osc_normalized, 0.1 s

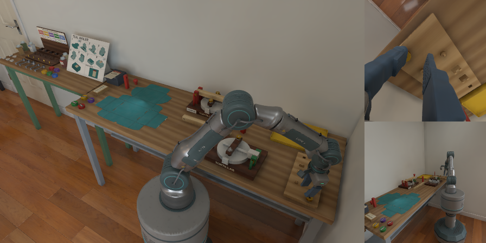R 358 -458 70, 13 11 -99, 76 63 17, 34. Base. Camera -508 -497 987, 60 50 -62, 63 -78 -2

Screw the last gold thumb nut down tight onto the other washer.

[-0.012, -0.036, -0.041, 0.007, 0.011, 0.040, 0.25, 0.000, 0.000, 0.000]
